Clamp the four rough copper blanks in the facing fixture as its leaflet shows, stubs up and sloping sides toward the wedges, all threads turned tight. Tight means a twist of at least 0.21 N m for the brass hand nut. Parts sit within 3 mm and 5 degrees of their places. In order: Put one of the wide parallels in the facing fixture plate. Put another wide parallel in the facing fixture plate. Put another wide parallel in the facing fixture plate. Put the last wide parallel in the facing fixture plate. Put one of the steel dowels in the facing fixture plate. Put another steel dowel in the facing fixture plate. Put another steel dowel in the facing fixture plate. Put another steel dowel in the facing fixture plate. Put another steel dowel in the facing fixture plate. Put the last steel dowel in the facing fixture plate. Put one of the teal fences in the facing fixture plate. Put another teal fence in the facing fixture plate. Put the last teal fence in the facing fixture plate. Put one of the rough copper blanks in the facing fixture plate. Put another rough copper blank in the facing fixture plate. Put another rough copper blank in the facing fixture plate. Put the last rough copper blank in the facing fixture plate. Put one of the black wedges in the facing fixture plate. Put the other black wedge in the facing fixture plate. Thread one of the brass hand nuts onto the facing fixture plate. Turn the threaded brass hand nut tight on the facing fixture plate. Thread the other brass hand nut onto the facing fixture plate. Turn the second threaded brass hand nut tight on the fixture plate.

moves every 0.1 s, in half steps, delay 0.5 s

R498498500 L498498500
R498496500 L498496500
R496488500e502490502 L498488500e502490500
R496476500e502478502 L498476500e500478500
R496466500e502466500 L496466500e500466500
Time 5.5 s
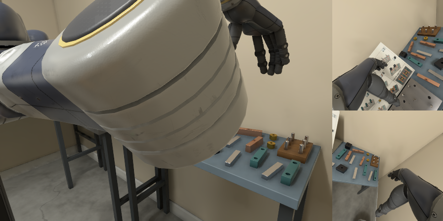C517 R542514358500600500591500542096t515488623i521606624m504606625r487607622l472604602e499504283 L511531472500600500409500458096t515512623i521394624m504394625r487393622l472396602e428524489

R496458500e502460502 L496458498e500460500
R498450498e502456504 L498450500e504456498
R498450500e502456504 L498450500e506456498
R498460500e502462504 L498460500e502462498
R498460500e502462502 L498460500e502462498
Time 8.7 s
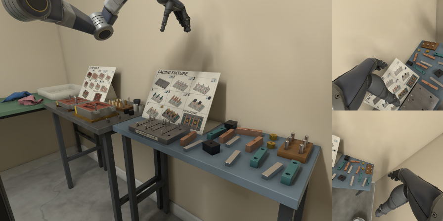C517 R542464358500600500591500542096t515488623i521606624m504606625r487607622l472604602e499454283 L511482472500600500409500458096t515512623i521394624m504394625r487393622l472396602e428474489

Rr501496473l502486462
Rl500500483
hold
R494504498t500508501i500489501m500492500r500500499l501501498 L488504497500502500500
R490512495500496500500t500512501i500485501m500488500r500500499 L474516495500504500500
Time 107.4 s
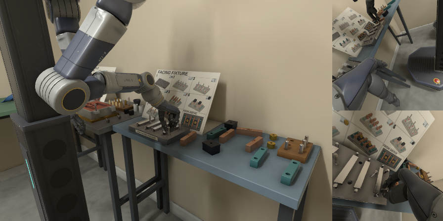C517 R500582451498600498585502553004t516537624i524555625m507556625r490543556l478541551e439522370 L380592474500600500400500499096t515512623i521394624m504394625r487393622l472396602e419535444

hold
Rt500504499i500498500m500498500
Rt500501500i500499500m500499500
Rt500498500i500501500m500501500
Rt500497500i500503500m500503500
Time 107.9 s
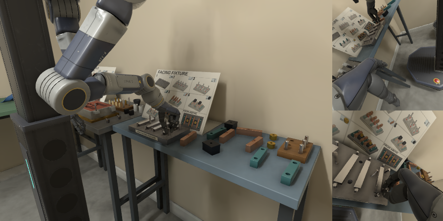C517 R500583451499600498585502553003t516537624i524555625m507556625r490543556l478541551e439522370 L380592474500600500400500499096t515512623i521394624m504394625r487393622l472396602e419535444

Rt500496500i500504500m500504500
Rt500493500i501511500m500509500r500499502l500499502
Rt500495500i499508500r500496503l500499504
Ri499505500r500499505l500499503
Rm500501500r500499503l501499505
Rr500501505l501499504
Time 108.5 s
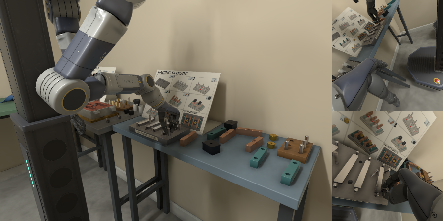C517 R500583451499600498585502553007t515535624i524557626m507557626r490543556l478541551e439522370 L380592474500600500400500499096t515512623i521394624m504394625r487393622l472396602e419535444

Rl501499504
hold
R500490498r500500502
R502470498
R512452495
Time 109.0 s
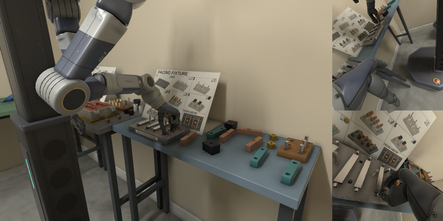C517 R499584451498600498585502553022t515529624i524566626m507566626r490541560l478540555e439522370 L380592474500600500400500499096t515512623i521394624m504394625r487393622l472396602e419535444

R531442488500504500500r500499501
R555450479500506500500
R580470470500506500500
R592486467500506500500
R594494465500506500500
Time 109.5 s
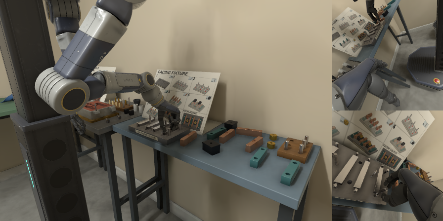C517 R500580451499600498585502553022t515529624i524566626m507565626r490541565l479539559e439522370 L380592474500600500400500499096t515512623i521394624m504394625r487393622l472396602e419535444

R596498463500508498500
R594500463500508498500
R592500465500506500500
R594500465502506500500
R594500463502508498500
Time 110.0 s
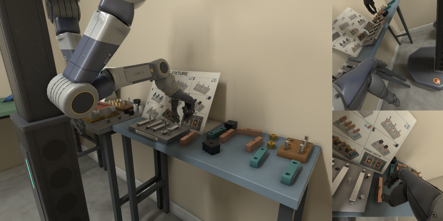C517 R516570445499600499587502549022t515529624i524566626m507565626r490540566l479539559e444527373 L380592474500600500400500499096t515512623i521394624m504394625r487393622l472396602e419535444

R594500463500508498500
R594498463500506498500
R594498463500506498500
R592500465500508500500
R592498465500508500500
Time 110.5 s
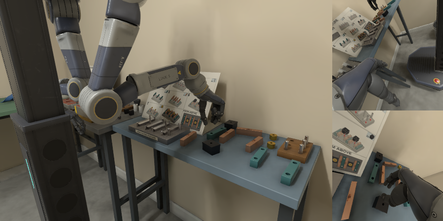C517 R543570435499600499590502543022t515529624i524566626m507565626r490540566l479539559e458534380 L380592474500600500400500499096t515512623i521394624m504394625r487393622l472396602e419535444

R592498465500506498500
R592498465500506498500
R592498463500508498500e578492498
R592500463500508498500e578486494
R578506468500506498500
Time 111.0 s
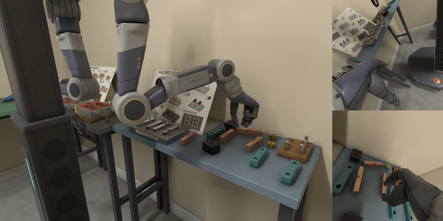C517 R569570425499600500593501537022t515529624i524566626m507565626r490540566l479539559e477538385 L380592474500600500400500499096t515512623i521394624m504394625r487393622l472396602e419535444

R551516481
R523522489
R506518496
R498512500
hold
